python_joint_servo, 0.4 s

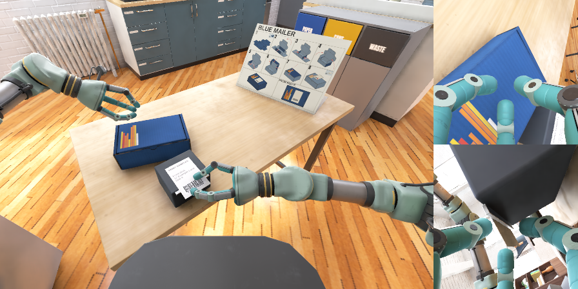R joints 58 45 -85 122 -64 12 -2, 384 47 860, 6 99 -14, -87 -2 -49, 31, tips 0 -24 147, 21 12 146, -21 12 147. L joints 83 49 -75 61 -77 86 -92, 639 275 921, 24 -75 -62, 19 -59 79, 20, tips 0 18 147, 16 -9 147, -15 -9 147. Torso joints 243. Base. Head 0 44. Camera 108 1 1282, 71 0 -70, 0 -100 0
right.servo_j([1.019, 0.777, -1.487, 2.138, -1.109, 0.207, -0.031])
right.gripper.move(0.031)
right.move_thumb(0.000, -0.024, 0.147)
right.move_index(0.021, 0.012, 0.146)
right.move_middle(-0.021, 0.012, 0.147)
left.servo_j([1.449, 0.855, -1.309, 1.060, -1.345, 1.497, -1.603])
left.gripper.move(0.020)
left.move_thumb(0.000, 0.018, 0.147)
left.move_index(0.016, -0.009, 0.147)
left.move_middle(-0.015, -0.009, 0.147)
torso.move(0.243)
base.move(0.000, 0.000, 0.000)
head.move(0.001, 0.773)

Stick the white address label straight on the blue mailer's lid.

right.gripper.move(0.015)
right.move_thumb(0.000, -0.015, 0.147)
right.move_index(0.014, 0.008, 0.146)
right.move_middle(-0.012, 0.007, 0.147)
head.move(-0.001, 0.772)
